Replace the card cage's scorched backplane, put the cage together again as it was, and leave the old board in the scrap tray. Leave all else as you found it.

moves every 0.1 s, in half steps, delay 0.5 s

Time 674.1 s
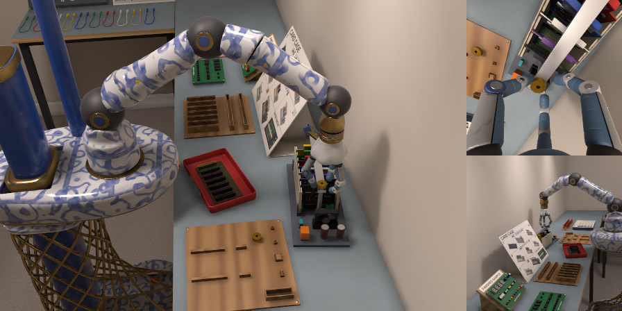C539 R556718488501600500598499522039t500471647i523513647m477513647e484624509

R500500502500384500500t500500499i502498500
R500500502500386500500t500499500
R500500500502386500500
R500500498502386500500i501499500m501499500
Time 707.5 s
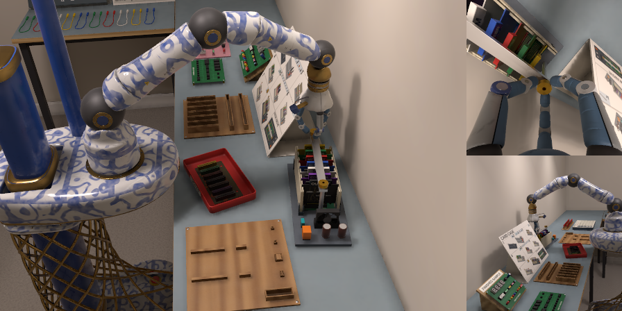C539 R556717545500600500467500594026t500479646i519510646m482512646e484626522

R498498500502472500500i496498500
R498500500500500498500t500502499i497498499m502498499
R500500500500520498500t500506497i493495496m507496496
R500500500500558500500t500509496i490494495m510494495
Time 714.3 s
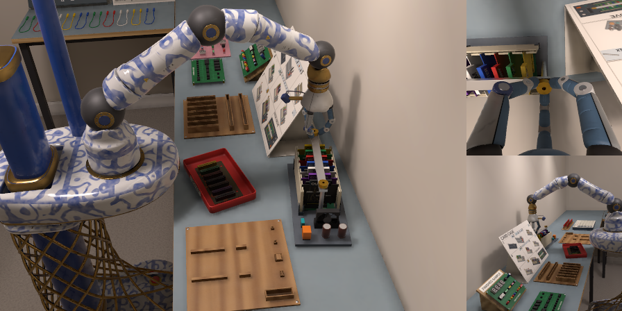C539 R556718545500600500571500570020t500482646i515509645m485510646e482626530

R498498498500504502500
hold
hold
R496498498500502500500t500508497i489494495m510492495
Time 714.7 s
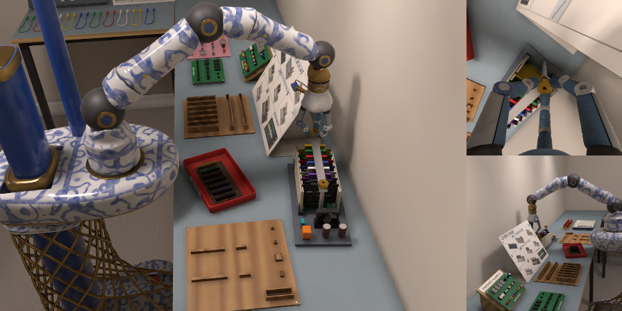C539 R556718545501600500600499500020t500482646i515509645m485510646e480626534

Rt500503499i496498498m503497498
R496498498500482500500t500499500i501500500m499500500e498498504
R498500500500454500500t500499500i501500500m499500500
R498500500500424500500t500498500i501500500m498500500
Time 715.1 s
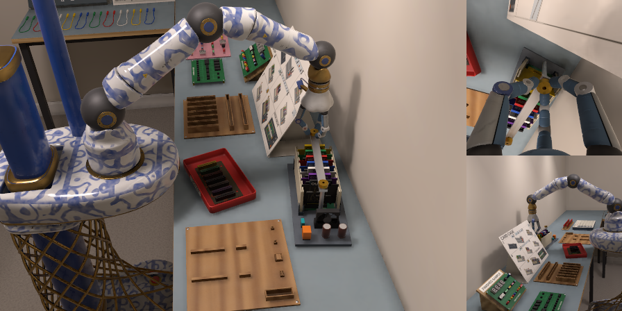C539 R556718545500600500600500494020t500482646i515509645m485509646e481626534

R498500500500402500500t500498500m499501500
R498500500500390500500
R500498500500388500500i500499499
R500498500500390500500
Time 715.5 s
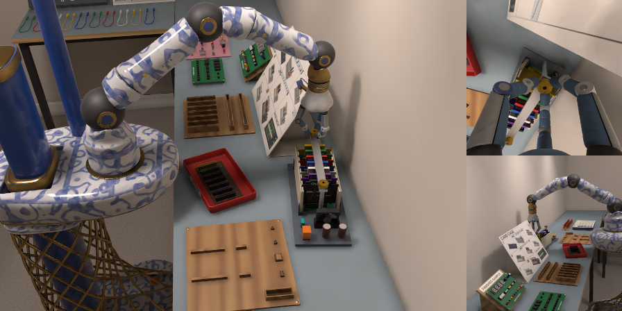C539 R556718545500600500600500502023t500481646i517511646m484511646e480626534

R500498500500390500500m500500499
R500500500500390500500
R500500500500390500500
R500500502500390500500
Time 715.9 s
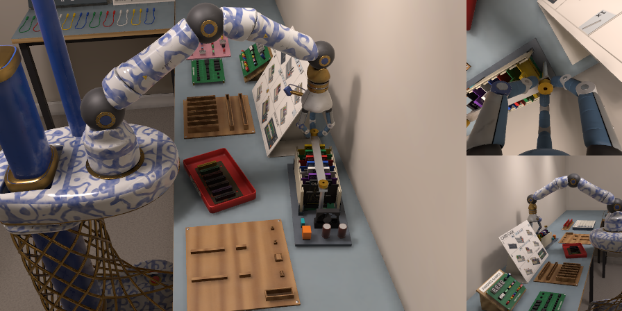C539 R555718545500600500575500566026t500479646i518510646m482511646e482625529

R500498500500390500500m501500500
R500498500502390500500t500499500
R500500500502390500500t500498500i501501501m499500501
R500500500500390500500
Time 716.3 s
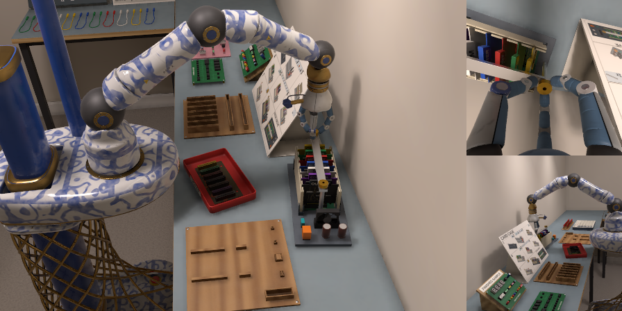C539 R556718545500600500506500600026t500479646i518510645m481511646e483625524

R500500500500398500500t500502500i500500501m501499500
R500498500500432500500t500504500i497499500m504498500
R500498500500472500500i496498500m504498500
R498500502500500500500t500501499i498499499m501499499
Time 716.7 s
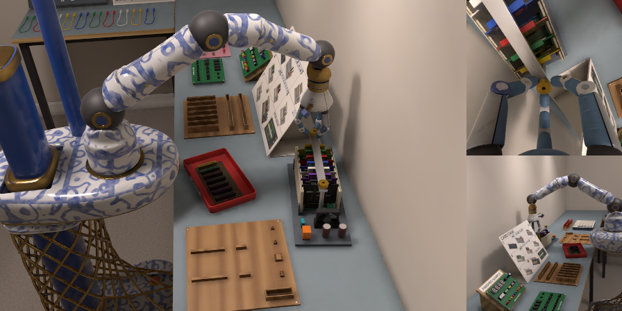C539 R556718545500600500433500574026t500479646i518510645m482511646e484626519

R498500502500520500500t500504498i495497497m506496497
R500500500500558500500t500508496i491495495m509494495
R500500500500592500500i492496496e492492525
R500500500500610500500t500509497i490496496m509494495
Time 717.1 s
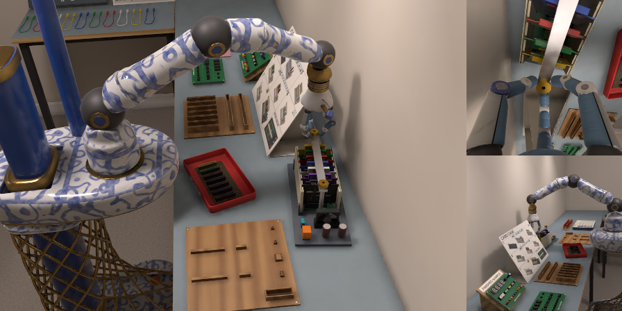C539 R556718545500600500403500523024t500480646i517510646m483510646e485627516

R498498500500614500500t500510496i489495495m510493494
R500498498500616500500t500511495i487494494m512491493
R500500498498616500500t500511495m513491493
R498500498498616500500i487494493
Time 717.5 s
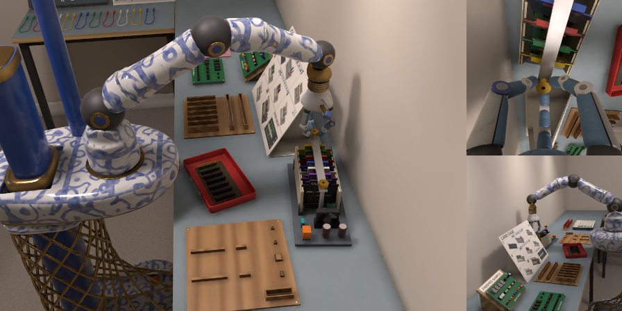C539 R556718545500600500413500549021t500481645i515508645m485510645e485627519

R498500498500614500500
R498498498500614500500
R498498498500616502500m513489492
R498500498500616502500
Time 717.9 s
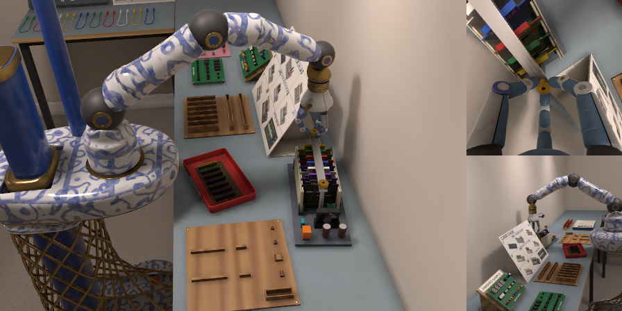C539 R556718545500600500476500597019t500482645i515508645m485510645e483625524

R498500498500614500500
R498500498498614500500
R498500496498608500500
R498500496500570500500
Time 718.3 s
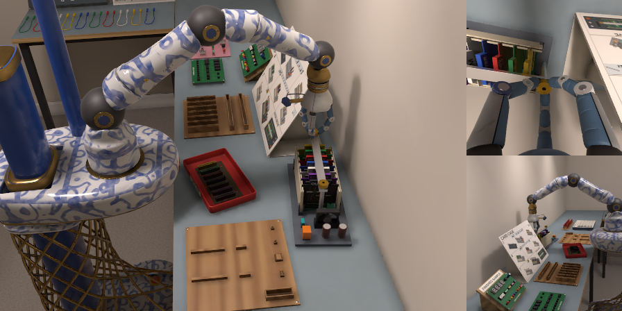C539 R556718545500600500555500583019t500482645i515508645m485511645e482625529

R498498496500528500500i485494493m512489493
hold
hold
R498498500500500500500
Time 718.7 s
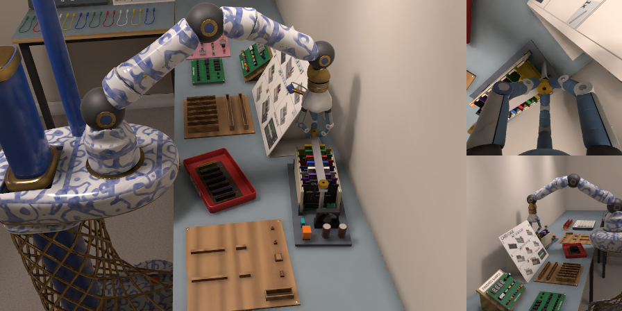C539 R556718545500600500599500516019t500482645i515508645m485510645e481626534

hold
hold
hold
R500498500500500500500
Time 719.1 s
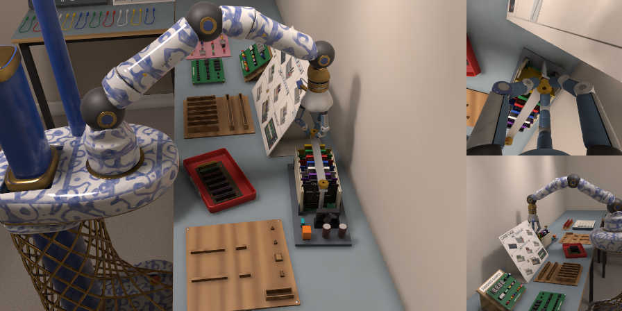C539 R556718545501600500600499494019t500482645i515508645m485510645e480626535

hold
hold
hold
Rt500509496i487495494
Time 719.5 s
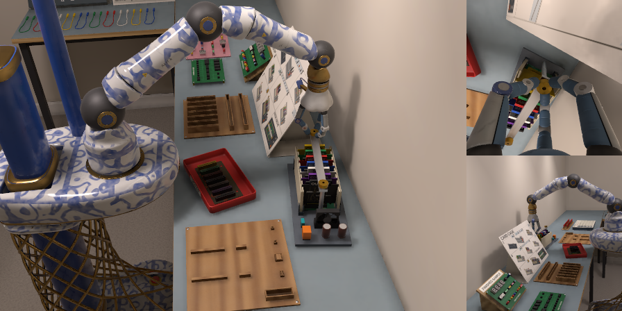C539 R556718545501600500600499494019t500482645i515508645m485510646e480626535

R498500498500502500500t500505498i493498497m506495497
R496500496500500502500t500500499i500499500m500500501
R496500496500480502500t500499500i501500500m499500500
R498500496500456500500t500498500i501500500m498500500
R498500498500426500500t500498500i501500499
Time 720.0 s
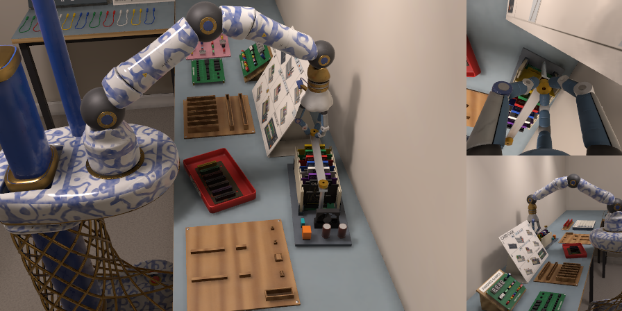C539 R556718545501600500600499494019t500482645i515508645m485510646e480626535

R498500500500402500500i500500499
R500500500500392500500
R500498500500390500500i499499499m500501499
R500498500500390500500i499498499
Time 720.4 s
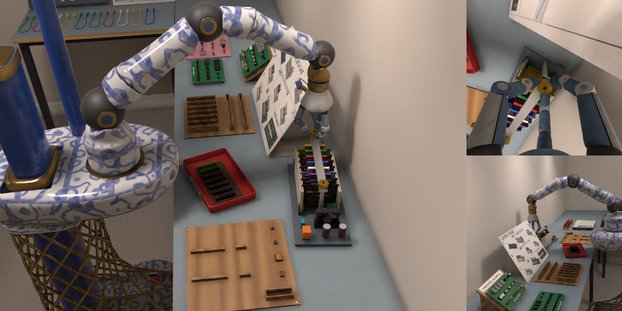C539 R556718545500600500600500508024t500480646i517510646m483510646e481626533

R500498500500390500500i499499500
R500500502500390500500
R500500500500390500500
R500500500500390502500i501500500
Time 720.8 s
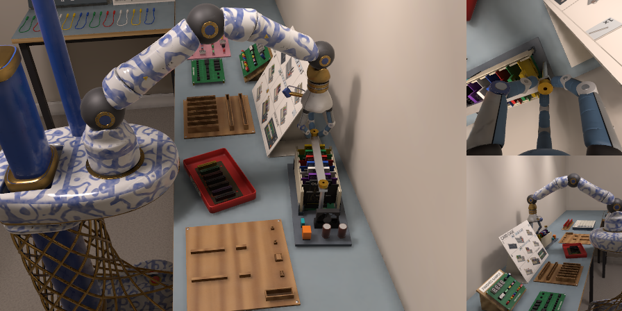C539 R555718545500600500569500573026t500479645i518510645m482511646e482625529

R500498500500390500500t500499501i502501501m499500501
R500498500502390500500
R498498500502390500500
R500500500500390500500t500499500i501501500m499500500
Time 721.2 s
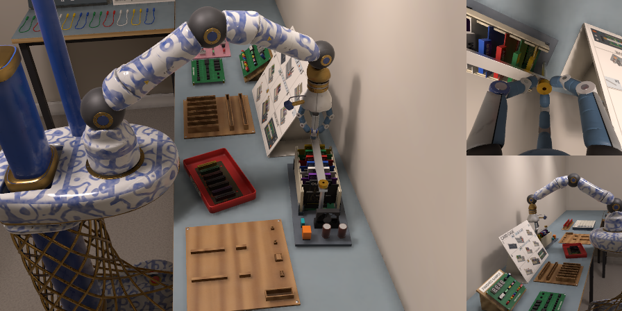C539 R556718545500600500496500600025t500479645i517510645m482512645e483625523

R500500502500396500500t500502500i499500500m501498500
R500500500500432500500t500504500i497498500m503497500
Rt500504500
R500500500500502500500t500501500i499500500m501500500
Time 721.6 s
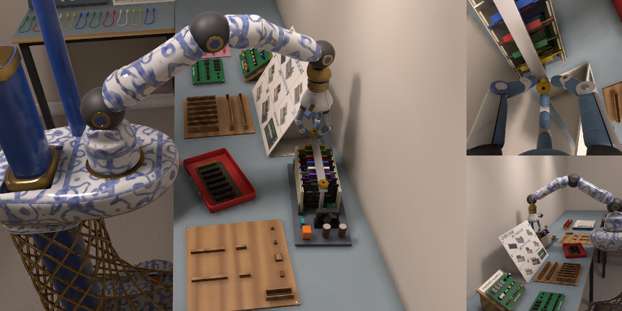C539 R555718545500600500426500567028t500478646i519510646m481512646e485626518

R500500502500520500500t500504498i495498497m505497497e497496512
R498500500500556500500t500509496i489494494m511494494
R498500500500592500500t500510496i488493494m512493494
R500498500500612500500t500510495m511493494
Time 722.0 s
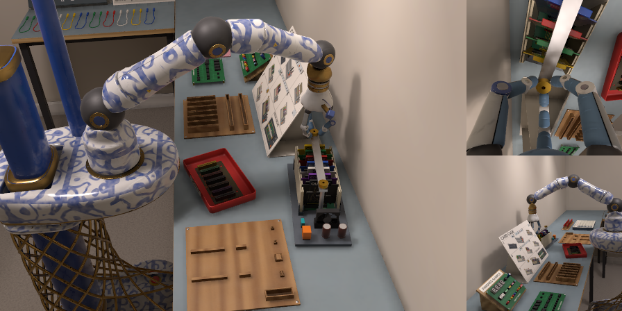C539 R556718545500600500403500523023t500480647i517509646m483510646e486627515

R500498498500616500500t500511495i488493494m512492494
R498500498500616500500
R498500498498614500500m512491493
R498498498498614502500
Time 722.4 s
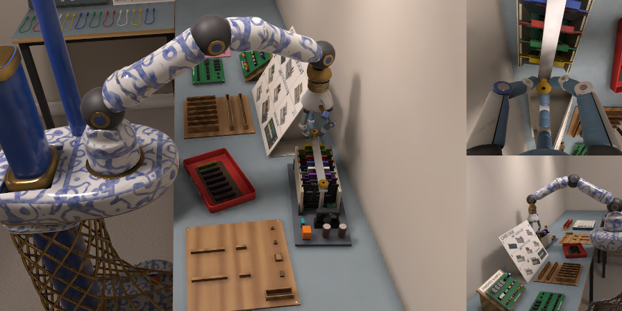C539 R555718545500600500418500557020t500481646i515508645m485509645e485626518

R498498498500616502500
R498500498500616500500
R498500498498616500500
R498500498498614500500
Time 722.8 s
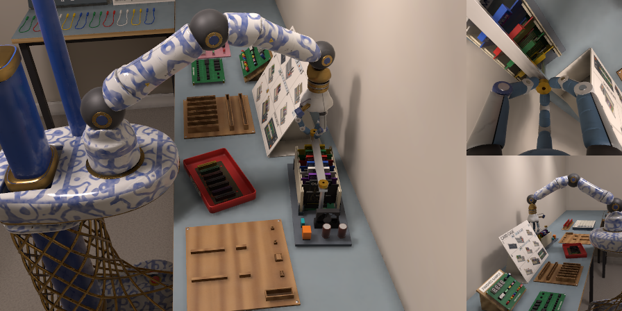C539 R556718545500600500486500599019t500482646i515509645m485510645e483625523

R498500498500616500500m511489493
R496500496500616500500
R496500498500608500500
R496500498500568500500
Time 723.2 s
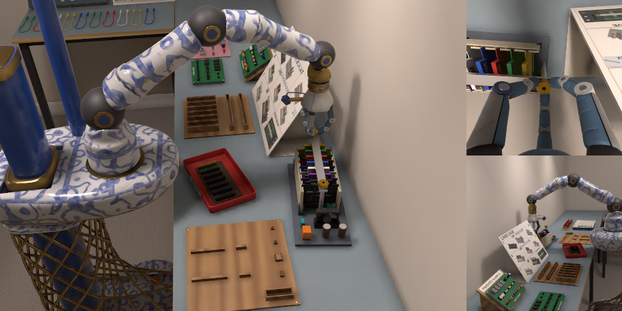C539 R556718545500600500564500577019t500482646i515509645m485510645e482625528

R496500498500526502500
hold
hold
R498498500500500500500
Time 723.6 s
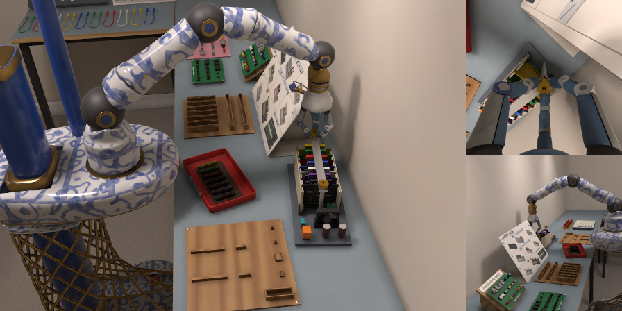C539 R556718545501600500600499506019t500482646i515509645m485510645e481626533

hold
hold
hold
R500498500500500500500i488491493
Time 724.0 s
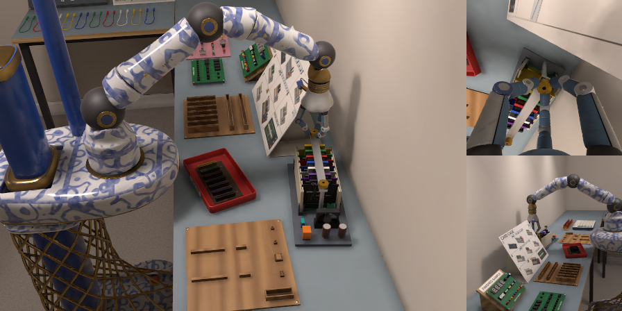C539 R556718545500600501600500494019t500483646i515509645m485510645e481626534

hold
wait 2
R498500500t500510495i489492493m510491493
R496500498500502500500t500505498i495496497m505495497
R496498498498500500500t500499500i500500501m500500501
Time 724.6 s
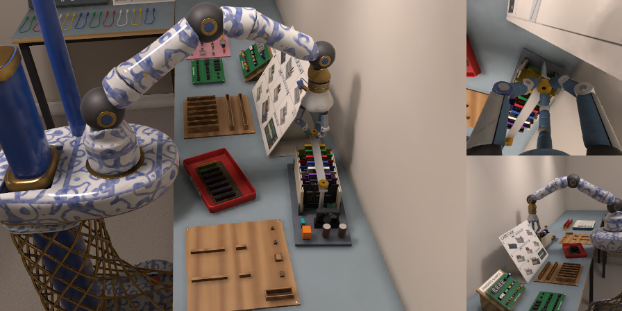C539 R556718545500600501600500493019t500482646i515509645m485509645e481626534

R496498498498480500500i501500500m499500500
R496500498500454500500t500498500i501500500m498500500
R498502498500426502500t500498500i501500499m498500499
R498500500500404502500
R500500500500392500500
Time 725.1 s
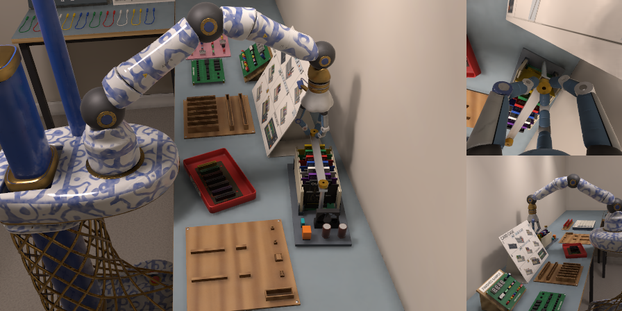C539 R556718545500600500600500493021t500481646i516510646m485510646e481626534

R500498500502390500500
R500498500502388500500
R500498500500390500500m501500500
R500500500500390500500
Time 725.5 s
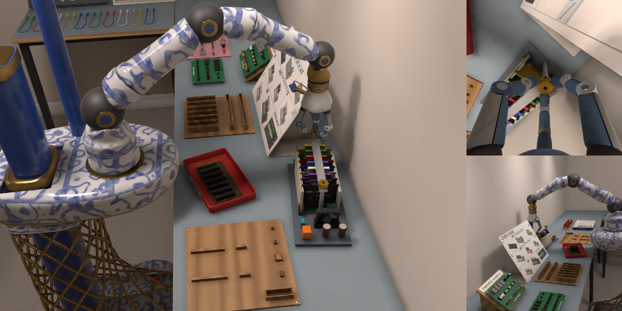C539 R555718545500600500591500540026t500479646i518511646m482511645e482626531

R500500502500390500500
R500500500502390500500
R500498500502390500500
R500498500500390500500t500499500i501500500m499500500
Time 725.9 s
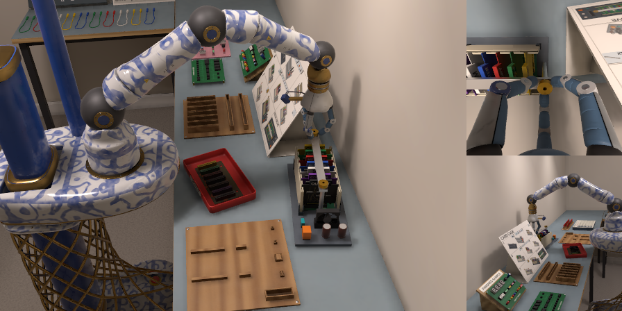C539 R555718545500600500535500594026t500479646i518511645m482511645e483625525

R500500502500390500500
R498500500500390500500
R500498500502398498500t500501501i500500501m500500501
R500498500502432498500t500504501i498499501m502499501
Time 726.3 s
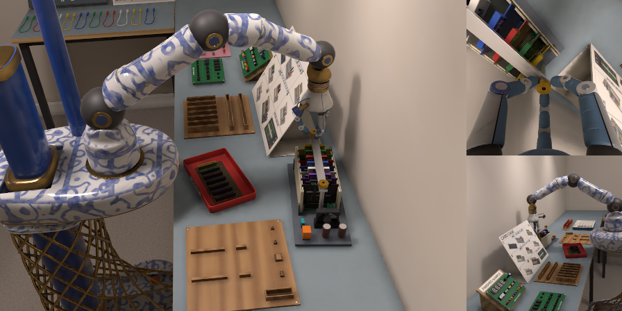C539 R556718545500600500458500591026t500479646i518511645m482511646e484626520

R500500500500472500500
R500502500500500500500i497498500m503498500
R500502500500520500500t500504498i497498498m504498498
R498500500500558500500t500507496i493496496m507496496
